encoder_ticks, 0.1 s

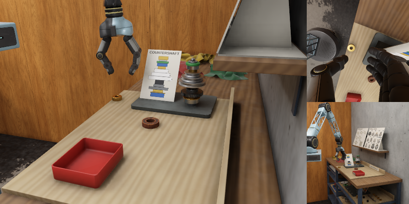R joints -58 33 -9 121 9 23 17, 433 428 137, 6 3 -100, 91 41 7, 56, tips 0 -41 176, 30 39 178, 0 39 178, -30 39 178. Torso joints 649. Camera 960 -362 373, -42 83 -37, 90 45 -2
1393,2423,1941,3423,2150,2312,2242,56,0,-41,176,30,39,178,0,39,178,-30,39,178,649

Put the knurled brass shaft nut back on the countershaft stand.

1383,2465,1949,3449,2174,2246,2276,56,0,-41,176,30,39,178,0,38,178,-30,39,178,649
